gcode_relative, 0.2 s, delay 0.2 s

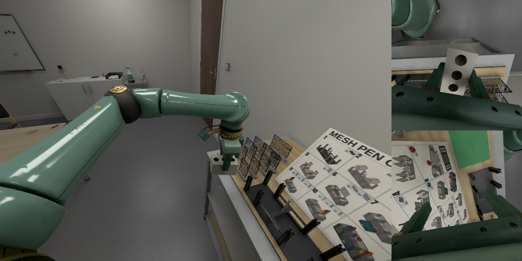R 431 -327 278, -1 -1 -100, -57 82 0, 110. L 494 70 189, 0 2 -100, 92 40 0, 46. Base. Camera 150 35 546, 76 33 -56, 39 -92 0

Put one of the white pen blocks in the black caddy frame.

T2 G91 G1 X13.9 Y-42.6 Z-2.4 A0.1 B-0.2 C4.2 S36.2
